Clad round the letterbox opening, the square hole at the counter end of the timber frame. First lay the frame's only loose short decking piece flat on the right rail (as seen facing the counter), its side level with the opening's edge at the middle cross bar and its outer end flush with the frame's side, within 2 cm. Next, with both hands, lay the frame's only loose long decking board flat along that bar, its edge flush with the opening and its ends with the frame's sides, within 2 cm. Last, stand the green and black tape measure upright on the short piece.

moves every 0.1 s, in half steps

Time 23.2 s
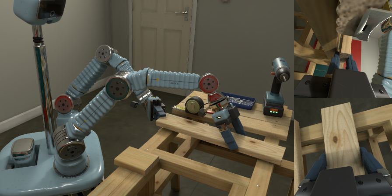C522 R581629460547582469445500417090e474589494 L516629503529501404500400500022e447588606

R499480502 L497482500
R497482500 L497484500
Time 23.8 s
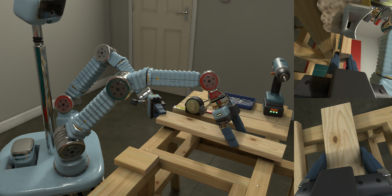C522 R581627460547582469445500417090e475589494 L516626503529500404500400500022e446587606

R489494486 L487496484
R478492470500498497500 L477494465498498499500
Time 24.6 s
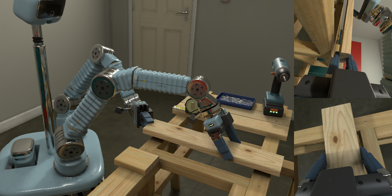C522 R568625438550582471449500414090e464583483 L502625478534500406500400500022e443585593

R454498427 L449500420
R459502436 L456504433
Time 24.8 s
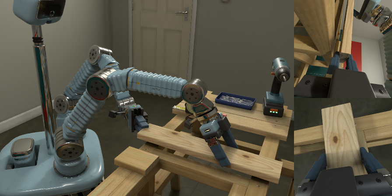C522 R564626431550582472450500414090e461582479 L497625470535500406500400500022e442584586

R468508451 L466510449
R473510460 L472512459
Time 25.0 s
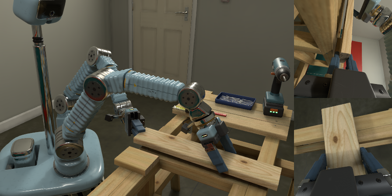C522 R561627426550582471450500414090e459582477 L494627465535500406500400500022e441585582

R480510474 L480512471
R487510484500500500500 L487512481
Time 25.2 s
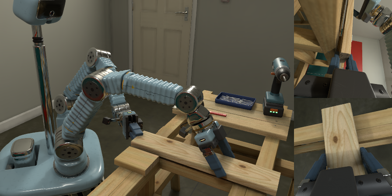C522 R560629423550582471450500414090e458582476 L493628462535500406500400500022e441586579

R492508494 L492510491
R496504499 L494506495
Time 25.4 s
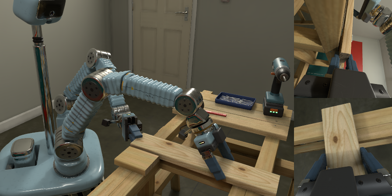C522 R559630423550582471450500414090e458582476 L493630461535500406500400500022e441586577

L496502499
hold
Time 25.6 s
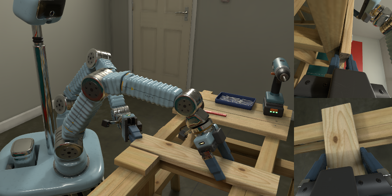C522 R559630423550582471450500413090e458582475 L492630461535500406500400500022e441586577

R497496503
hold
hold
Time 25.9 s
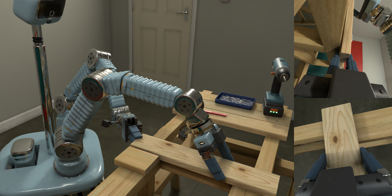C522 R559630423550582471450500414090e458582475 L492630461535500406500400500022e441586577

R497498503500500500510 L497496500498500499522
hold
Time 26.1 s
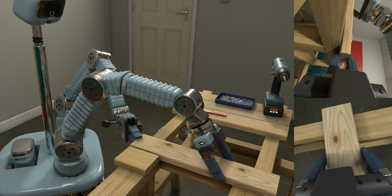C522 R559631423550582471450500413094e458582476 L492630461535500406500400500030e441587577

L496496502
R497496500
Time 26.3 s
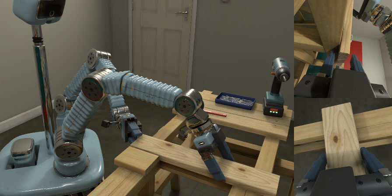C522 R559631423550582471450500413094e458582476 L492630461535500406500400500044e441587576

hold
hold
R497484500 L494496513
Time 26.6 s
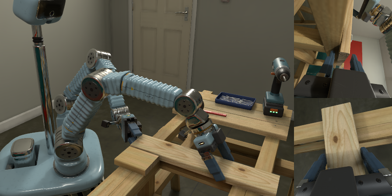C522 R559631423550582471450500413094e458582475 L492630461535500406500400500044e441587577

R497462500 L484496539
R498436509 L477496566
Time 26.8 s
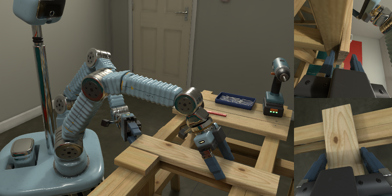C522 R559628422550582471450500413094e458582476 L491630464535499406500400500044e440585579

R495418522 L477496589
R492422551 L484494603
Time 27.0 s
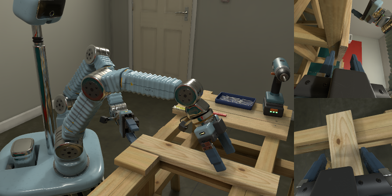C522 R559621424550582471450500414094e458581476 L489630472535499406500400501044e438582584

R487440582502502501500 L495492611
R484460608502502501494 L505490615
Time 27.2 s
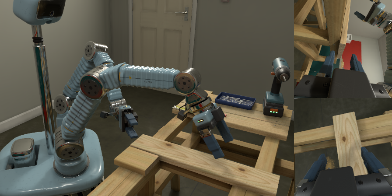C522 R558615431550582471450500414094e456580478 L488630483535499406500400501044e435580592

R482470617 L512490615e479488586
R481476619499502502489 L515490615
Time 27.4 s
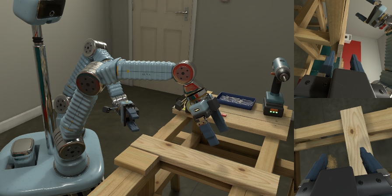C522 R557612443549582471449500414088e451577480 L489629494535499406500400501044e433578600

R481478619500502503500 L516490616
R481478621502502501494 L516488616
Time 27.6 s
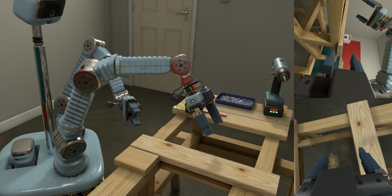C522 R555610455548582471448500414083e448576482 L491628506535499406500400501044e430577608

R481478621502502501500 L516488616
R481478621502502501495 L516488616
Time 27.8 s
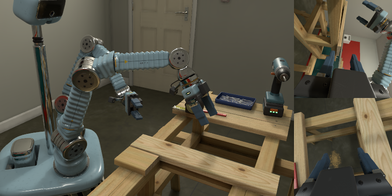C522 R553608466548583471448500415077e446574483 L493627517535499406500400501044e426577614

R483480620 L516490616
R481478621502502501500 L517490619
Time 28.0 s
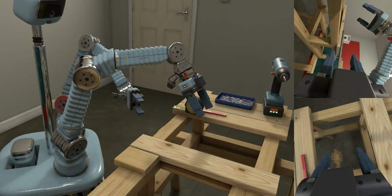C522 R552606478548583471447500415072e446574486 L494626528535499406500400501044e423576619

R481478621500502503500 L516488616
R481478621500502503500e510496557 L516488616
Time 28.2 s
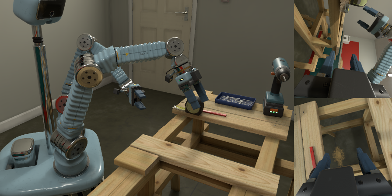C522 R550604490547583470446500416072e446573490 L496625540535499406500400501044e419576623

R483480620 L518488615
R482482617502502501500 L516490614
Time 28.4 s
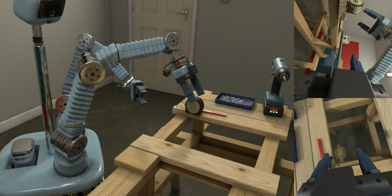C522 R549603502546583470446500416072e447573496 L498624551535499406500400501044e417576626

R483490607 L515490605
R485508588 L512492593
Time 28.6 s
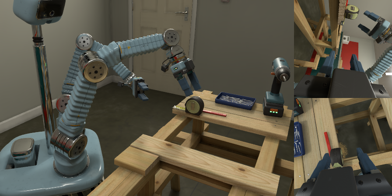C522 R547602513546584470445500416072e448573501 L499624561535499406500400501044e415577629

R489530558 L512492577
R494534526 L508494550
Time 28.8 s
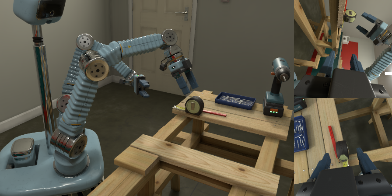C522 R546604520546584470445500416072e449573504 L500623569535499406500400501044e415577630

R498520509502500501500 L504496524
L499496507
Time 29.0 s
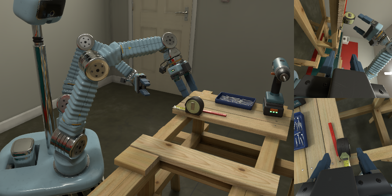C522 R546607521546584470445500416072e448573504 L501623572535499406500400501044e415577631

hold
hold
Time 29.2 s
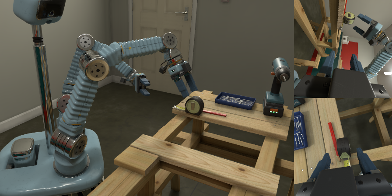C522 R546607521545584470445500416072e449573504 L501623573535499406500400501044e415577631

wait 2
L500496497
R500498497
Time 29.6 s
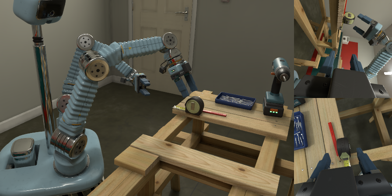C522 R546607521545584470445500416072e449573504 L501623573535499406500400501044e415577631

L498496496
hold
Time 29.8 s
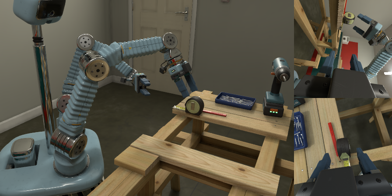C522 R546607521545584470445500416072e449573504 L501623573535499406500400501044e415577631

hold
hold
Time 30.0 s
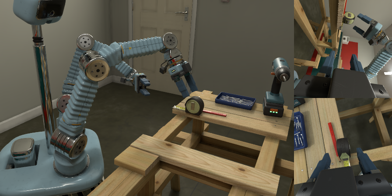C522 R546607521545584470445500416072e449573504 L501623572535499406500400501044e415577631

R505520494
R513542487498502499490
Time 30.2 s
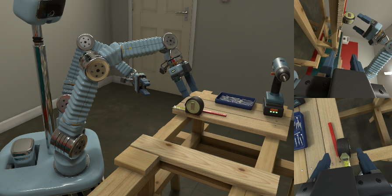C522 R546608521545584470445500416072e449573504 L501623572535499406500400501044e415577631

R517550483
R513540487 L500498500
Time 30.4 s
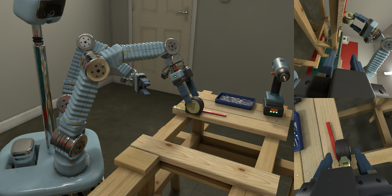C522 R548614519545584469444499417062e449574504 L501623572535499406500400501044e415577631

R506522492
R501508496
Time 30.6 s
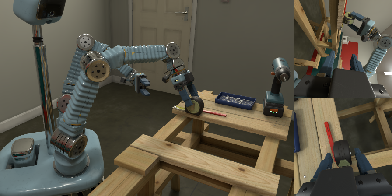C522 R549617518545584469444499417062e450574504 L501623572535499406500400501044e415578631

R498498499
R498496499500500500460
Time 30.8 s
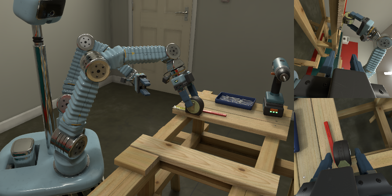C522 R549617518545584469444500417062e450574503 L501623572535499406500400501044e415578631

R497496500500500500460
R497498500500500500460
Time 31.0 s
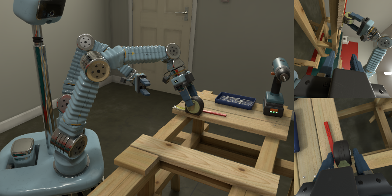C522 R549617518545584469444499417045e450574503 L501623572535499406500400501044e415578631

hold
hold
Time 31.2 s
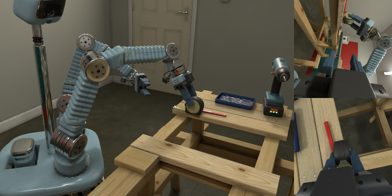C522 R549617518545584469444500417038e450574503 L501623572535499406500400501044e415578631

hold
R498496499
R498488499
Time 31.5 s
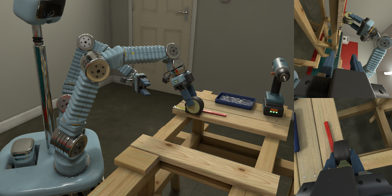C522 R549617518545584469444500417038e450574503 L501623572535499406500400501044e415578631

R498478499
R498466499
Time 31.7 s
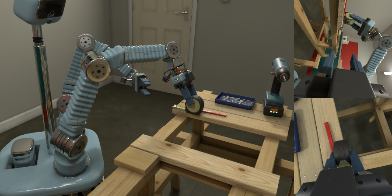C522 R549615518545584469444499417038e450574504 L501623572535499406500400501044e415578631

R499462502
R497470500
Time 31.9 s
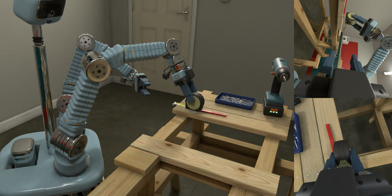C522 R549612518545584469444500417038e450574504 L501623572535499406500400501044e415578631

hold
hold
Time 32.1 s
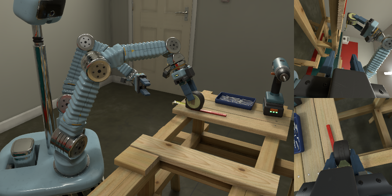C522 R549611518545584469444499417038e450574504 L501623572535499406500400501044e415577631

hold
R483494486
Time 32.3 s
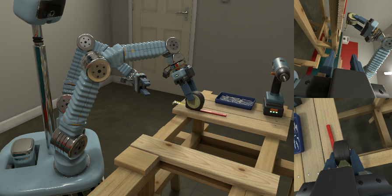C522 R549611518545584469444499417038e450574504 L501623572535499406500400501044e415577631

R466492472501498498500
R447492457
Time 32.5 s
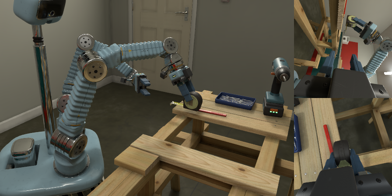C522 R545611514546584470445500416038e447573501 L501623572534499406500400501044e415577631

R436492448500498500500
R427492438
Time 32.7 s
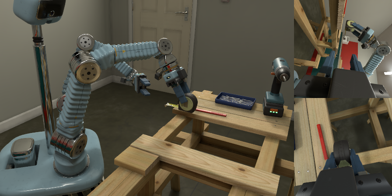C522 R541611511546584470445500416038e442572493 L501623572534499406500400501044e415578631

R423490430500498500500
R422492419500498500500
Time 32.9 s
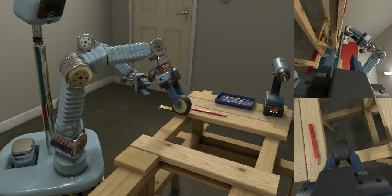C522 R532610502547584471446500416038e437572483 L501623572534499406500400501044e415578631

R424492413
R431494408499498502500
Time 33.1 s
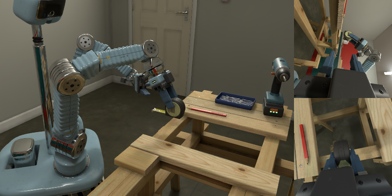C522 R525610493547584471447500415038e432574471 L501623572534499406500400501044e415578631

R436494404
R440496400500498500500e457548403
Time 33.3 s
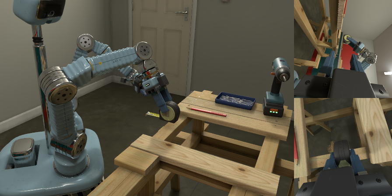C522 R519610484547584471448500415038e427578461 L501623572534499406500400501044e415578631

R441496398500498500500e456554408
R441496401e455556419
